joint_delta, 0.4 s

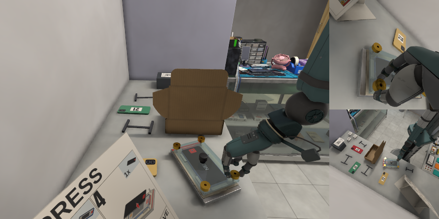R joints -34 33 141 -30 0, 387 241 55, 0 0 -100, 83 56 0, 9, tips 11 30 124, 19 63 126, 6 45 71. Torso joints 722. Base. Camera 291 636 452, 59 -64 -49, -73 -68 1

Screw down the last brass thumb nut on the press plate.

R501499500501499504t506496500i495504500m500500500 B500500500
